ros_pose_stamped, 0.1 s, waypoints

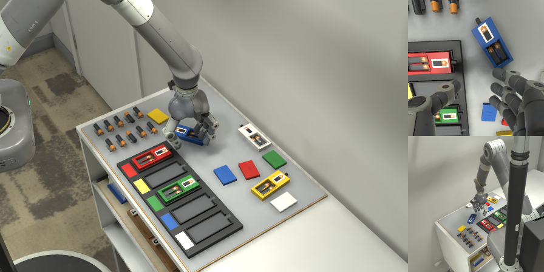R 584 16 86, 0 1 -100, 98 20 1, 56, tips 0 -41 176, 30 39 178, 0 39 178, -30 39 178. Base. Camera 299 -1163 1248, 19 70 -69, 96 -29 -2
pose: {position: {x: 0.5842, y: 0.0159, z: 0.0856}, orientation: {x: -0.631, y: -0.775, z: -0.004, w: 0.000}}
gripper: {position: 0.0564}
thumb: {thumb_x: 0.0000, thumb_y: -0.0409, thumb_z: 0.1759}
index: {index_x: 0.0303, index_y: 0.0388, index_z: 0.1780}
middle: {middle_x: 0.0000, middle_y: 0.0388, middle_z: 0.1783}
ring: {ring_x: -0.0303, ring_y: 0.0392, ring_z: 0.1782}
base: {forward: 0.0000, left: 0.0000, turn_left: 0.000}

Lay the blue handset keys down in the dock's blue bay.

pose: {position: {x: 0.5870, y: 0.0280, z: 0.0855}, orientation: {x: -0.594, y: -0.805, z: -0.004, w: 0.000}}
gripper: {position: 0.0566}
thumb: {thumb_x: 0.0000, thumb_y: -0.0411, thumb_z: 0.1759}
index: {index_x: 0.0303, index_y: 0.0389, index_z: 0.1780}
middle: {middle_x: 0.0000, middle_y: 0.0389, middle_z: 0.1782}
ring: {ring_x: -0.0303, ring_y: 0.0393, ring_z: 0.1781}
base: {forward: 0.0008, left: 0.0000, turn_left: 0.000}
